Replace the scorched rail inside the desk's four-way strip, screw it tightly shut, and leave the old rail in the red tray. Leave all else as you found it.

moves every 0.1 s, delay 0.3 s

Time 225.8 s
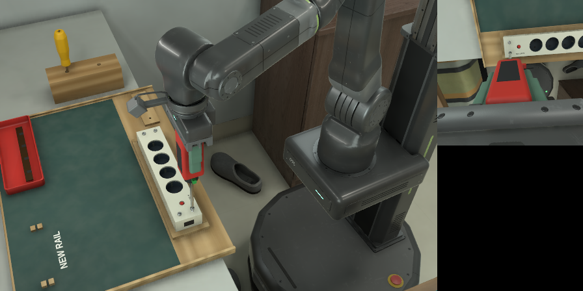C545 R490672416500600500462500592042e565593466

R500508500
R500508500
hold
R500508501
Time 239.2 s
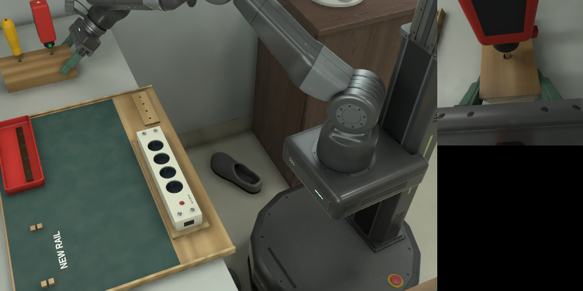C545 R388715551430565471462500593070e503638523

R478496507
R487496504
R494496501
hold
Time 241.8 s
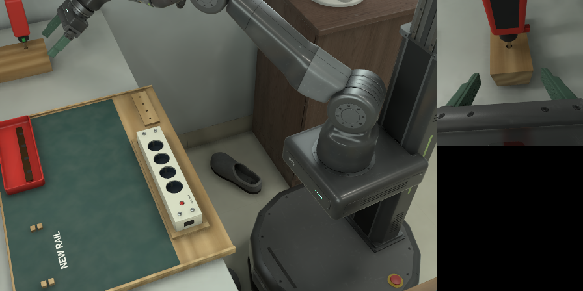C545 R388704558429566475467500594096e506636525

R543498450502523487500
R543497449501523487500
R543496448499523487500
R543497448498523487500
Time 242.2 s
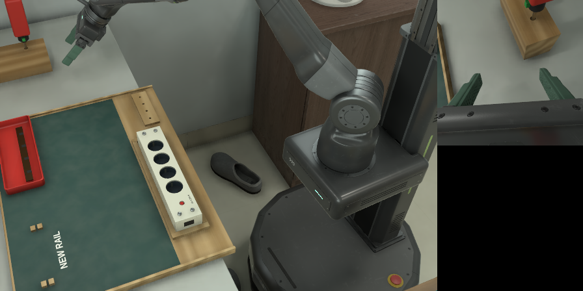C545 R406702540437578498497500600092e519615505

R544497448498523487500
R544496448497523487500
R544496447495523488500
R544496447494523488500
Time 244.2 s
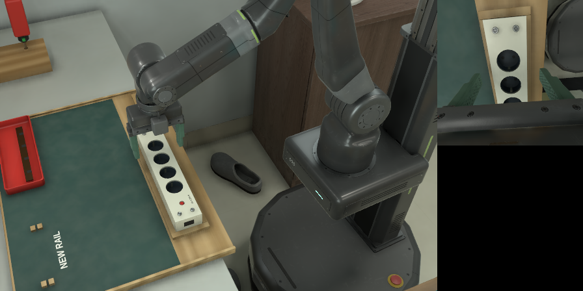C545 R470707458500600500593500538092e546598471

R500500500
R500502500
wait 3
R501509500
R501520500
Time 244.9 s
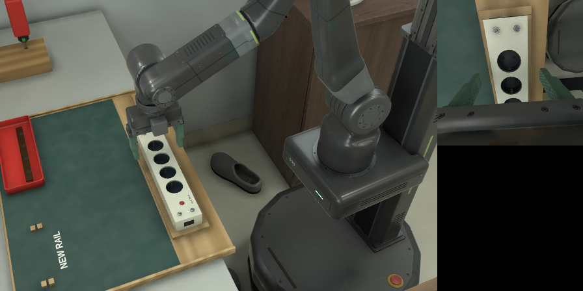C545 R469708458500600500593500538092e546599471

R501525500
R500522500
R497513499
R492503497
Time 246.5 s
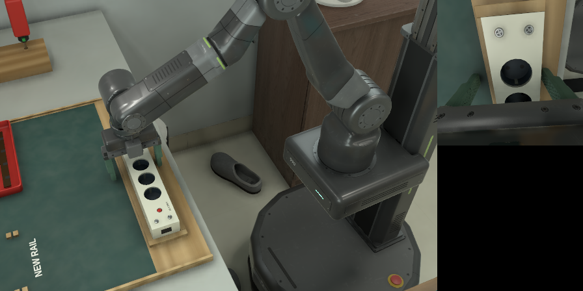C545 R456719452502600501593497538098e530608465

hold
hold
hold
hold
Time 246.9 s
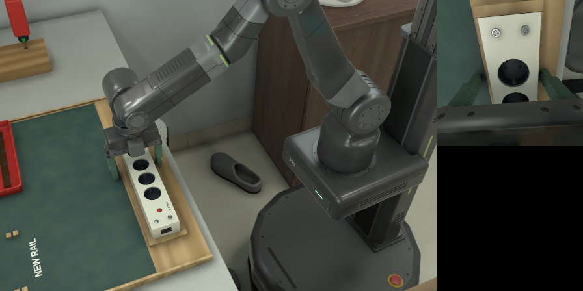C545 R457719452500600500593500538093e532607465

R502499501
R502499501
hold
hold
R501492500
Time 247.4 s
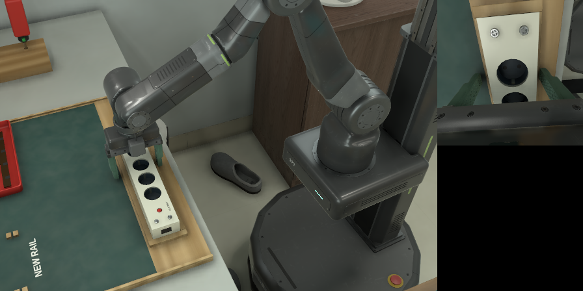C545 R457719453500600500593500538092e532607466

R501482500
R501467500
R503456501500500500518
R513453504
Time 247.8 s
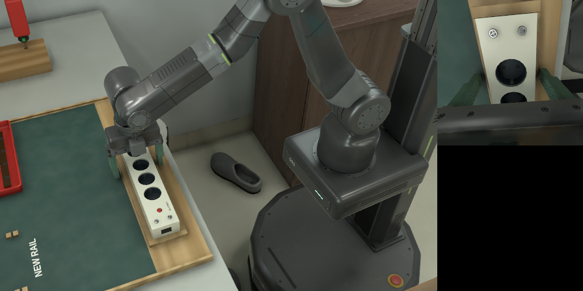C545 R458716453500600500593500538092e534605466

R526458507
R540465511
R549473514
R550478515
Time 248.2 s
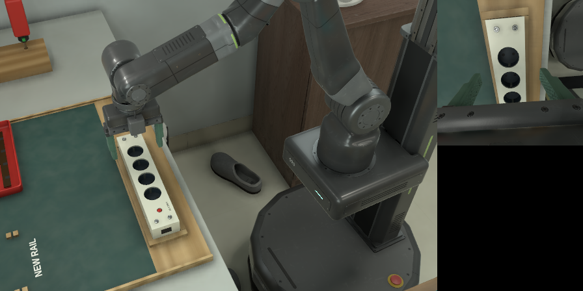C545 R461699454500600500593500538092e546599471

R546481514
R534486510
R521491506
R509497502
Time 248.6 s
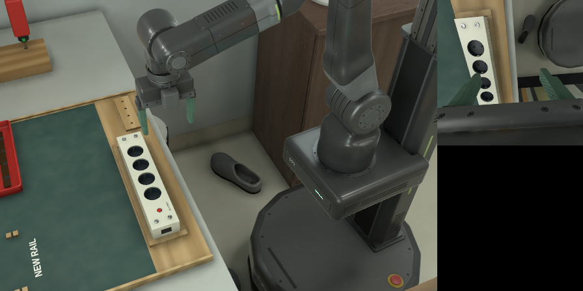C545 R481687459499600500593501538092e567591479

hold
R500500500
hold
hold
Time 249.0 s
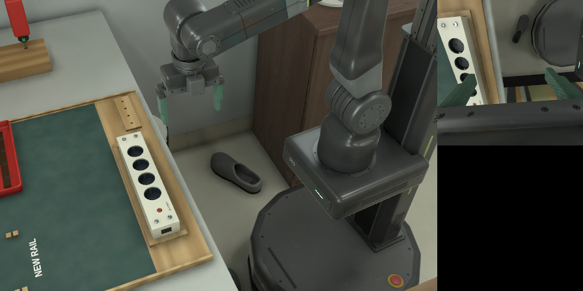C545 R489684461500600500593500538110e572590481

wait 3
R499500500
hold
R500500499
hold
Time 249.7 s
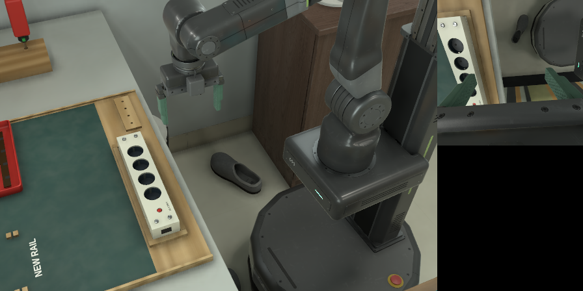C545 R489684461500600500593500538110e572590481

hold
hold
hold
hold
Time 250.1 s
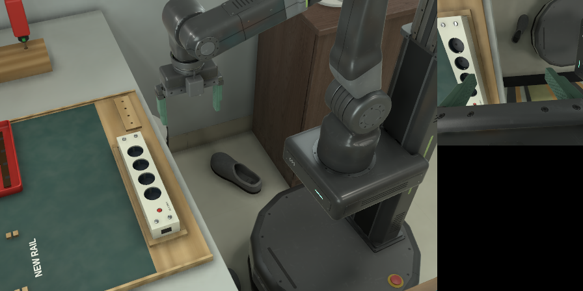C545 R489684461500600500593500538110e572590481

hold
hold
hold
hold
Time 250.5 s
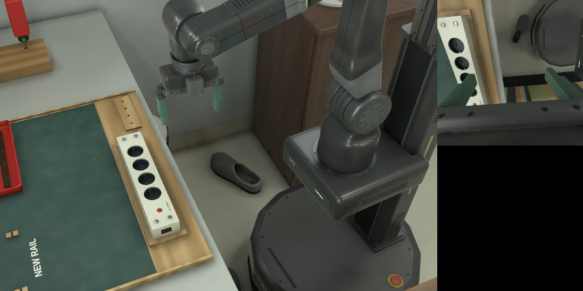C545 R489684461500600500593500538110e572590481

hold
hold
hold
hold
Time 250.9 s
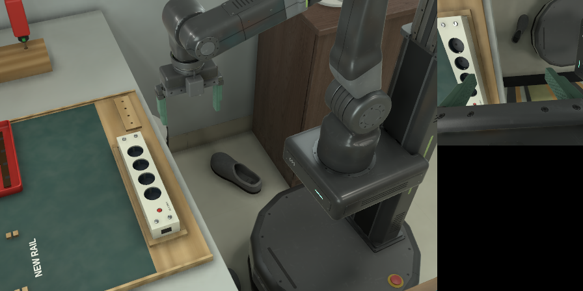C545 R489684461500600500593500538110e572590481

done
